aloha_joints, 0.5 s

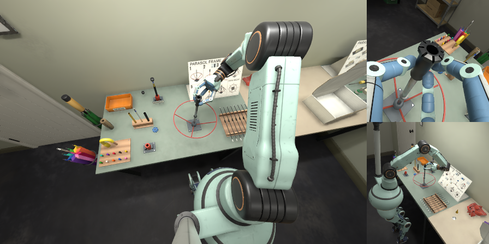R joints 14 44 88 41 102 -58, 401 61 272, -52 78 -34, 85 52 -10, 19, tips 0 -26 146, 13 6 144, -10 6 145. Torso joints 283. Base. Camera 35 199 774, 45 -8 -89, -18 -98 0
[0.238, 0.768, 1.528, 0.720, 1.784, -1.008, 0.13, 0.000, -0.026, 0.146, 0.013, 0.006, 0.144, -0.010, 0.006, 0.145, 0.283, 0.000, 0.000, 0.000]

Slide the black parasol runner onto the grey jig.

[0.235, 0.886, 1.496, 0.713, 1.718, -1.063, 0.02, 0.000, -0.007, 0.137, 0.009, -0.004, 0.140, -0.003, -0.009, 0.137, 0.283, 0.000, 0.000, 0.000]
